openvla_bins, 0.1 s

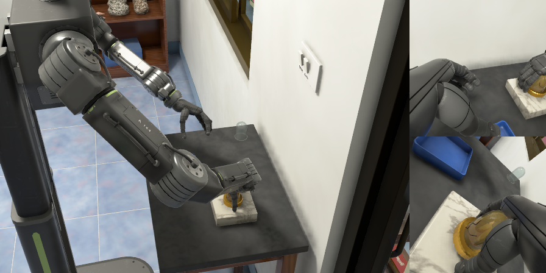R 84 184 1449, 0 81 59, -5 -59 80, 64, tips 13 1 104, 17 77 105, 4 79 105, -11 77 102, -23 78 91. L -26 -9 1532, 16 98 -7, -97 15 -19, 62, tips 13 -2 105, 18 -76 105, 3 -77 105, -10 -77 102, -24 -79 90. Base. Camera 1088, 0 -79 -62

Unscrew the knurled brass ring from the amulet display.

128 128 129 128 152 147 199 128 128 128 128 128 128 128 128 128 128 128 128 128 128 128 128 128 128 128 128 128 196 128 128 128 128 128 128 128 128 128 128 128 128 128 128 128 128 128 128
